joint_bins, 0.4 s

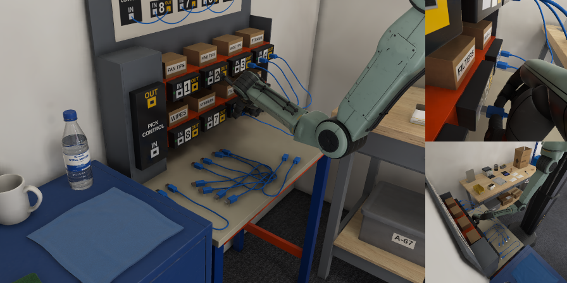R joints 5 17 84 -39 -71 95, 704 -174 94, 48 -3 -88, 3 -100 6, 3, tips 22 40 128, 24 69 131, 8 54 76, -14 52 67. Torso joints 735. Base. Camera -176 830 714, 63 -61 -48, -69 -72 2

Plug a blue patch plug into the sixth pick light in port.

128 130 125 129 131 131 0 128 130 126 128 126 126 128 128 128 128 128 128 128 128 128 128
